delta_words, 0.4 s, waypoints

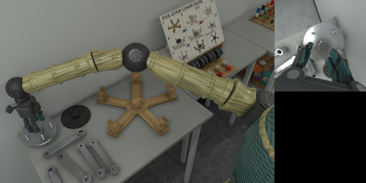R -503 915 721, 0 100 0, 2 0 100, 56. Camera 1033, -3 71 70, 100 4 0

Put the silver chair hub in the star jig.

R left 12 down 24 away 9 close 1
